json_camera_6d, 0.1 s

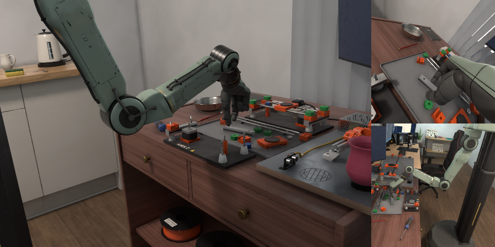R 161 -17 1187, 0 93 36, 52 -31 80, 15, tips 19 33 148, 20 80 150, 8 53 90, -13 48 80. Base. Camera 412, -6 -95 -30
{"arm": {"position": [0.161, -0.017, 1.187], "rotation": [-0.857, -0.183, 0.482, 0.516, -0.311, 0.798], "gripper": 0.015, "thumb": [0.019, 0.033, 0.148], "index": [0.020, 0.080, 0.150], "middle": [0.008, 0.053, 0.090], "ring": [-0.013, 0.048, 0.080]}, "base": [0.000, 0.000, 0.000]}

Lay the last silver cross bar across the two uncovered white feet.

{"arm": {"position": [0.184, -0.013, 1.192], "rotation": [-0.781, -0.240, 0.576, 0.624, -0.285, 0.728], "gripper": 0.016, "thumb": [0.019, 0.032, 0.149], "index": [0.020, 0.080, 0.150], "middle": [0.008, 0.052, 0.090], "ring": [-0.013, 0.048, 0.080]}, "base": [0.000, 0.000, 0.000]}
